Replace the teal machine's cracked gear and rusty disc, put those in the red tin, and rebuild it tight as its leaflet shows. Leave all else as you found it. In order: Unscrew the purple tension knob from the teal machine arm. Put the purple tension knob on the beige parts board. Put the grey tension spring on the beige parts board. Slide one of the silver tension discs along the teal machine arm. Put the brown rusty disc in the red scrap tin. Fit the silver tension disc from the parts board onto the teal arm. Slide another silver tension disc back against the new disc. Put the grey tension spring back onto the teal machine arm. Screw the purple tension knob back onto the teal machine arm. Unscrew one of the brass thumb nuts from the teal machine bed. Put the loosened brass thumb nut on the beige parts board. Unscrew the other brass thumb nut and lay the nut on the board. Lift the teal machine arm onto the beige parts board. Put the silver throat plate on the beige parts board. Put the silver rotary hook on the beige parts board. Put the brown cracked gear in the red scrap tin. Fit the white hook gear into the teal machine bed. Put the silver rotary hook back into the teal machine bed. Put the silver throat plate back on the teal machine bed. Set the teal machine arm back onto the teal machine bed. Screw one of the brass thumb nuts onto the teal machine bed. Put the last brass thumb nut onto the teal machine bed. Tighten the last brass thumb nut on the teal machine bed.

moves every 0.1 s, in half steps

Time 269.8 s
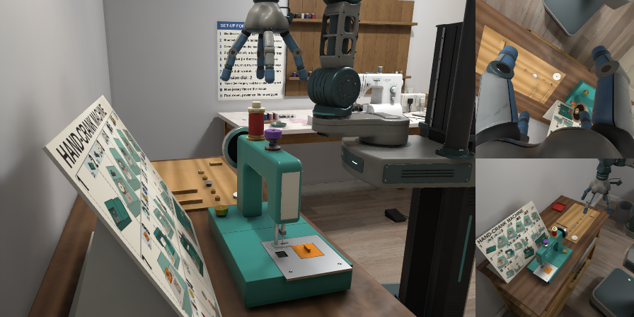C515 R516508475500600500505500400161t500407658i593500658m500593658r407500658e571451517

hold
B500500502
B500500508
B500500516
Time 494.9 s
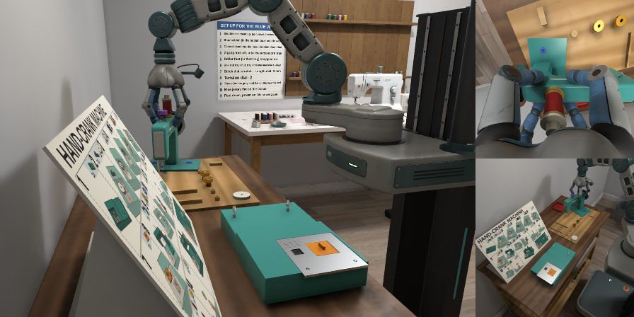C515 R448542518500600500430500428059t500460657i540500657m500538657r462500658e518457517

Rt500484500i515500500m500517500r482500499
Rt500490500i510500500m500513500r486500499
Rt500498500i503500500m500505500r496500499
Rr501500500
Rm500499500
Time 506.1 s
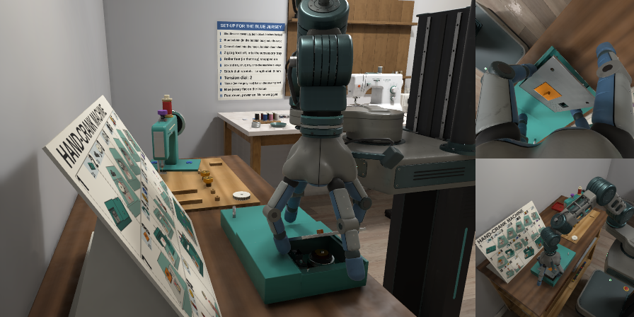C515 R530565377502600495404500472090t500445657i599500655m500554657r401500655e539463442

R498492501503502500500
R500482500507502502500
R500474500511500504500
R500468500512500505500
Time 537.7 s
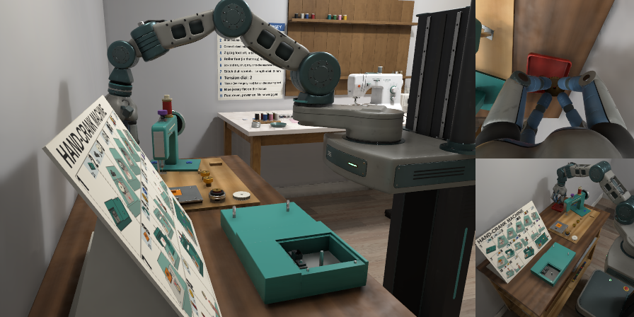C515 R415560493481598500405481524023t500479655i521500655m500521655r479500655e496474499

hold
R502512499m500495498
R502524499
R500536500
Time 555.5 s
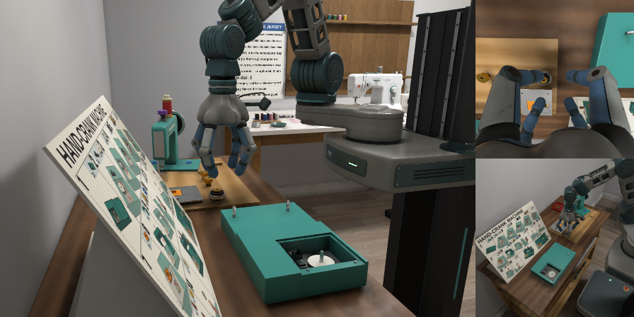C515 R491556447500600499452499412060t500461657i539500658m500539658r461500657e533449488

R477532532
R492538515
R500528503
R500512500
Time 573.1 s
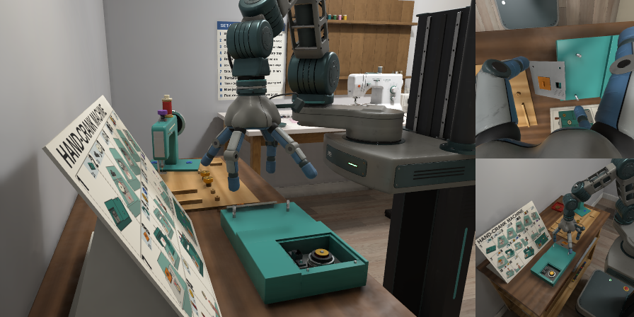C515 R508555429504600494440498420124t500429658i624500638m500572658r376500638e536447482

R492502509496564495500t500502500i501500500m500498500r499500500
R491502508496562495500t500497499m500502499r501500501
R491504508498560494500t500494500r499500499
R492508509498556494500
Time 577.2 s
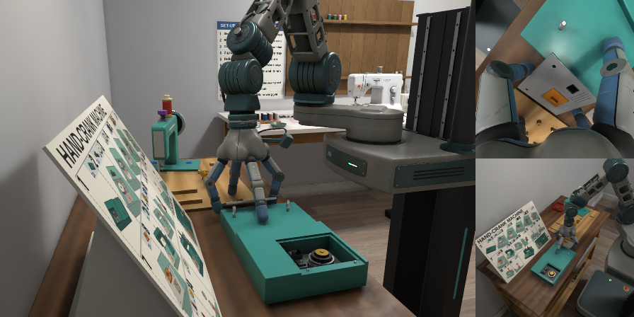C515 R504572432504599489404500472098t500442657i608500650m500559657r394500652e529453478

R498470504i493500504r502500501
R497468505i493500504r503500502
R497466505i493500504r502500501
R500474506
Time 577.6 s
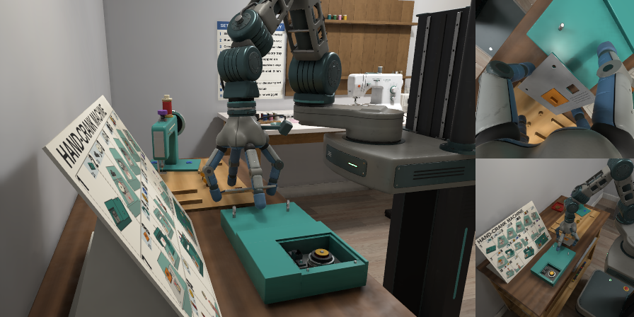C515 R503566433504599488404500472098t500442657i600500655m500559658r396500653e532451481

hold
Rr501500501
hold
hold
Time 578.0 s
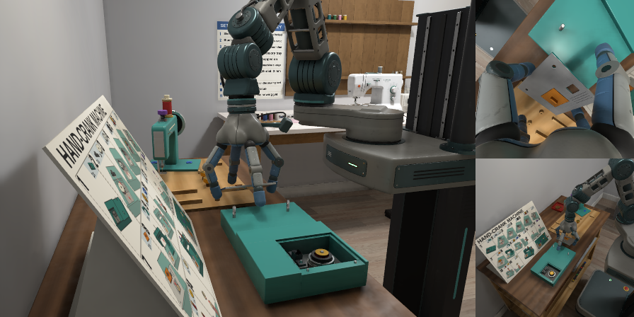C515 R503565434504599488404500472098t500442657i598500656m500559658r397500654e532450482

R496490508501504502500r496500498
R491482521505508503500r494500496
R487474532508510504500
R484472537511514501500
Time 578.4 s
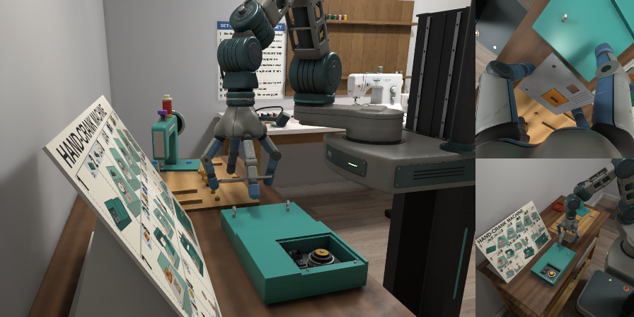C515 R501561438501600492402500478098t500442657i598500656m500559658r392500651e534449485

R478474537511524501500
R477480532508532501500
R475488526507542499500
R471494522506548498500
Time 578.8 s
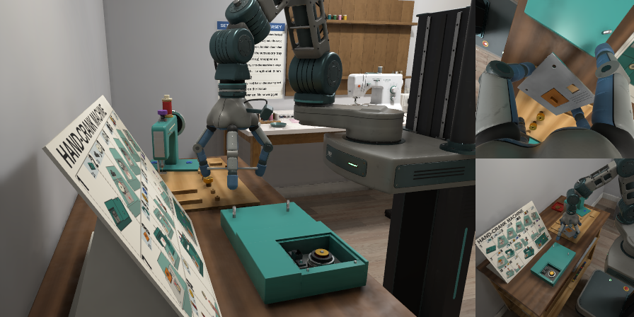C515 R496558445501600498400501504098t500442657i598500656m500559658r391500650e535447488

R471496519506550498500
R473498518504550499500
R473498520504550499500
R471496519504550499500
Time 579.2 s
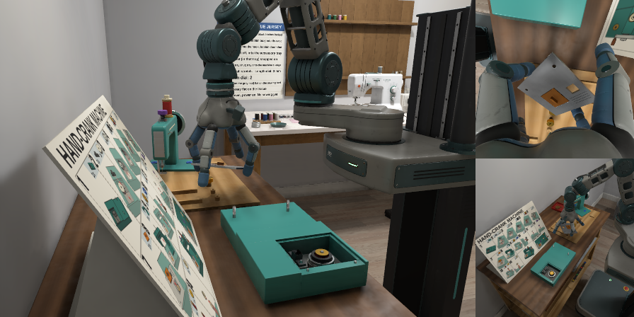C515 R490558449502600501409502541098t500442657i598500656m500559658r391500650e532448487

R471496519506552498500
R471498519506552498500
R466498516506550500500
R463498513504548499500
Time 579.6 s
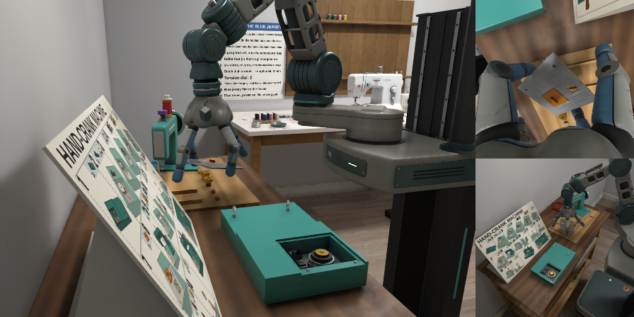C515 R484557453504600504431500572098t500442657i598500656m500559658r391500650e528449486

R457500508503544497500e469518495
R451502504505540496500e461526491
R446504498505538496500e456528485
R444504495503536495500e452526480
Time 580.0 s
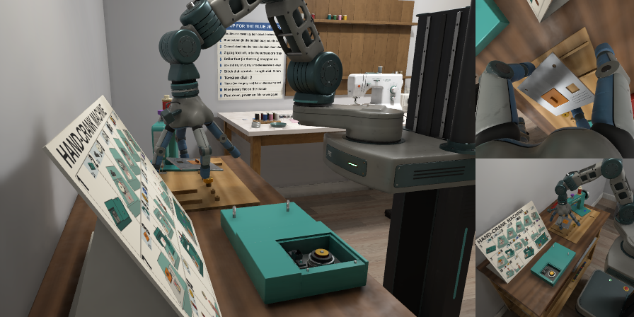C515 R473558454509599505455500589098t500442657i598500656m500559658r391500650e520454484

R444508492502536496500
R450512493502532496500
R468522496500520497500
R482530497
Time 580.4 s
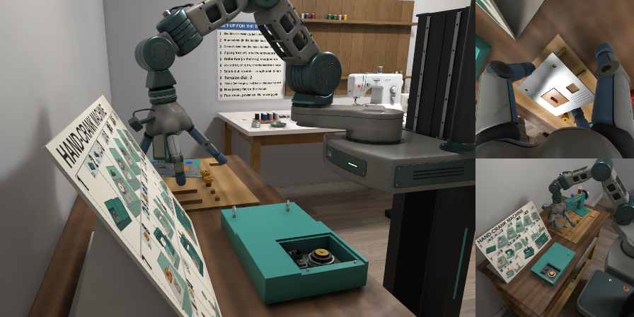C515 R465562453514599503473500596098t500442657i598500656m500559658r391500650e510460481

R493532498
R500528500
R500516500
R501504502
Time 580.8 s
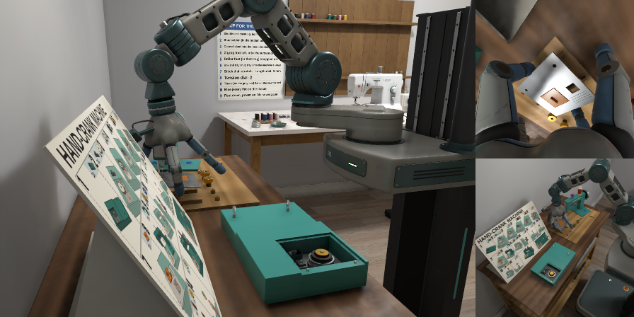C515 R464567453513599503473500596098t500442657i598500656m500559658r391500650e508462479

hold
hold
R500508500501500502500
R500518500500502503500
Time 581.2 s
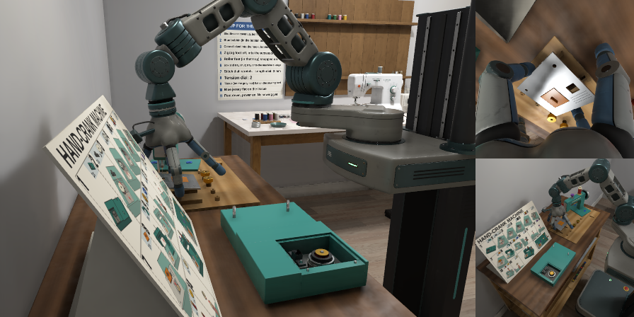C515 R464568453512599504473500596098t500442657i598500656m500559658r391500650e508462479

R502522499
R500520500498500504500
R501518502
R501516502500500503500t500507500m500489499
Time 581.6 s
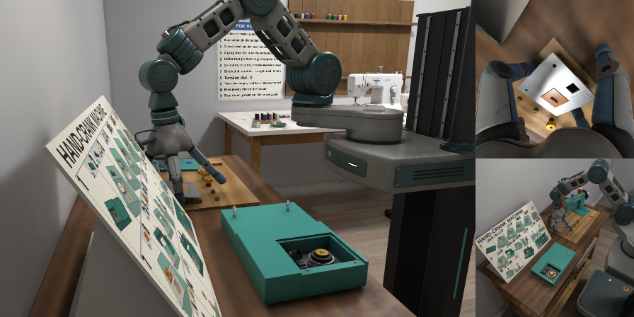C515 R464573453511599503473500596098t500442657i598500656m500559658r391500650e507464478

R500510500500500503500t500502500m500496500
R500504500500500503500t500499500m500501500
R500498500498500504500t500499500m500501500
R500498500498500504500t500499500m500501500
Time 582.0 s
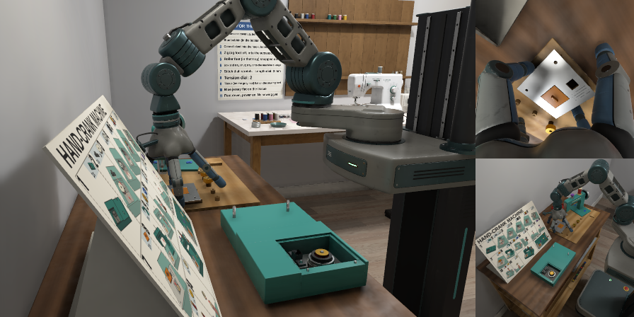C515 R464574453508600502473500596104t500439657i598500656m500562658r391500650e507464478

R503498500498500504500t500499500m500501500
R503500500498500504500t500497500m500503500
R500500500500500506500t500496500
R500500500t500494500i505500498m500505500r497500498
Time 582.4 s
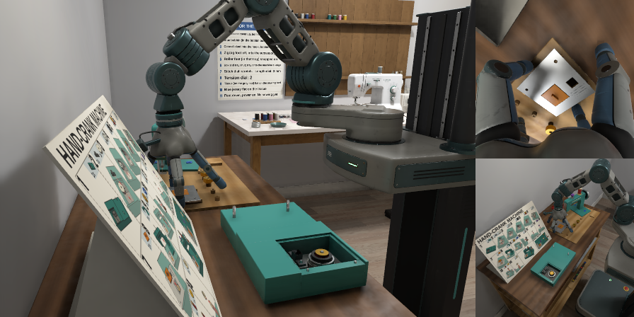C515 R464574453505600502473500596109t500436657i598500656m500564658r391500650e509463479

R502500499500500503500t500496500i514500492m500503500r493500495
Rt500496500i519500488m500504500
R501500502498500501500i515500489r494500495
R501498502r494500495
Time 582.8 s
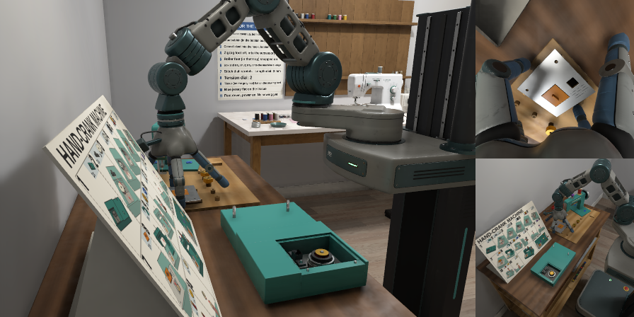C515 R464574453503600501473500596118t500432657i616500645m500568658r384500645e509462479

R500484500i507500494r494500495
R500468500500498500500i506500495r494500495
R500460500500486500500i505500495r495500495
R500460500498472501500
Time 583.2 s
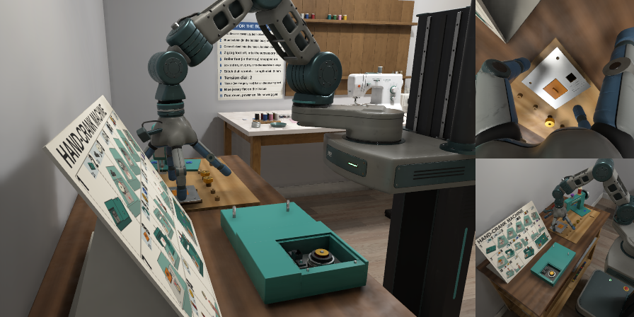C515 R464569453503600501469500595118t500431657i622500640m500568658r378500640e512460481

R500464500498454501500i502500498
R501468502500440503500
R500470500500434503500
R500472500498434501500
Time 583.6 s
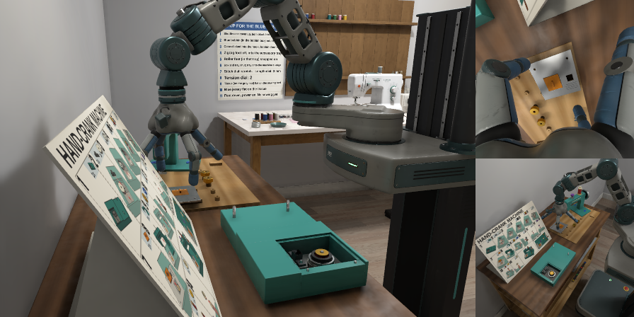C515 R464561453500600501430500571118t500431657i624500638m500568658r376500639e516456483

R500476500498442501500
R500480500498454501500
R500488500500474500500
hold
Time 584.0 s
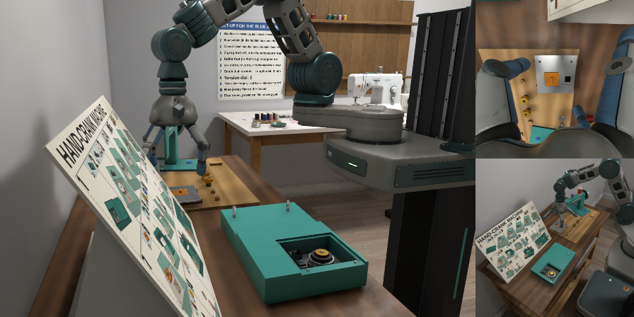C515 R464557453500600500413500549118t500431657i624500638m500568658r376500639e518455484

hold
hold
Rt500496501i496500503m500504500r504500503
Rt500488502i487500510m500512501r513500510
Rt500483502i477500516m500520501r523500516
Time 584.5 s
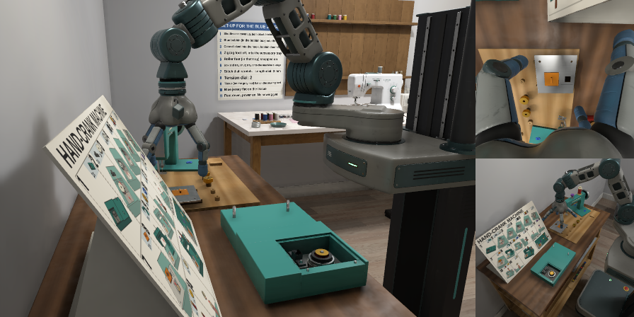C515 R464557453500600500413500549133t500423659i617500644m500575658r383500644e517455484

Rt500483500i474500515m500521499r525500515
Rt500487499r519500511
Rt500492498i489500505m500507499r511500505
hold
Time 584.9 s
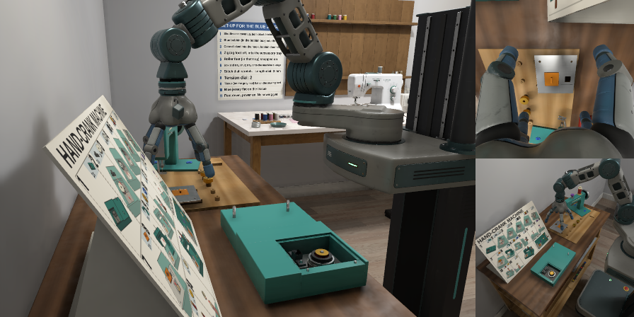C515 R464557453500600500413500549161t500407658i595500656m500592657r404500657e517455484

hold
R500502500500484500500t500506500i493500501m500494500r506500500
R500506500500466500500t500512500i487500500m500488500r512500500e500508506
R500506500500458500500t500512500m500488500r512500500
